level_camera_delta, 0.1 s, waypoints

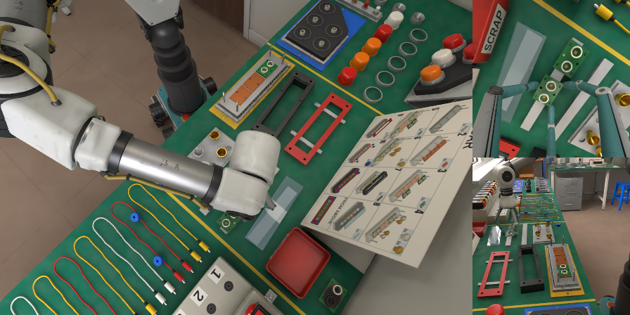R 28 691 152, 0 100 0, -77 0 64, 59, tips 0 -36 199, 30 18 199, -31 18 199. Base. Camera 1483, -1 93 36, 100 1 0

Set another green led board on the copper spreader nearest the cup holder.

R500479502500501500498t500502500i500499500m501499500 B500500500
